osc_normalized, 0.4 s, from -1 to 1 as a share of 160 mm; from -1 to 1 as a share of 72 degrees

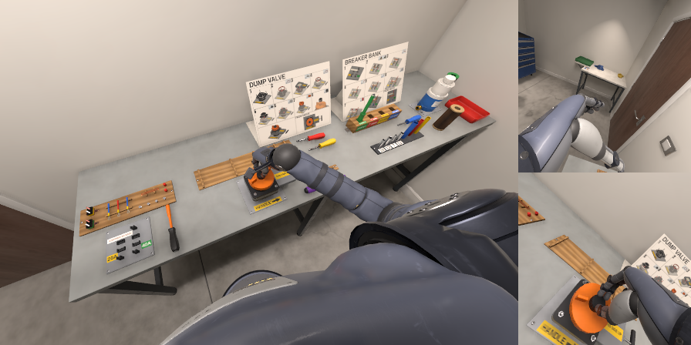R 475 -183 1010, 0 0 -100, 99 13 0, 12, tips 15 32 125, 23 59 125, 7 60 125, -10 40 66, -21 39 60. L 397 403 1464, 74 40 -54, 48 -88 0, 96, tips 15 12 123, 21 -106 124, 4 -106 125, -13 -107 122, -28 -104 102. Base. Head -22 57. Camera 113 -27 1614, 50 -21 -84, -38 -92 0

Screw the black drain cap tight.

[0.002, -0.003, -0.006, -0.001, -0.001, -0.621, 0.78, -0.002, 0.007, -0.001, 0.006, 0.003, 0.002, 0.000, 0.000, 0.000, 0.000, 0.000, 0.000, 0.000, 0.000, 0.000, 0.000, 0.000, 0.000, 0.000, 0.000, 0.000, -1.00, 0.000, 0.000, 0.000, 0.000, 0.000, 0.000, 0.000, 0.000, 0.000, 0.000, 0.000, 0.000, 0.000, 0.000, 0.000, 0.000, 0.000, 0.000, 0.000, 0.000]
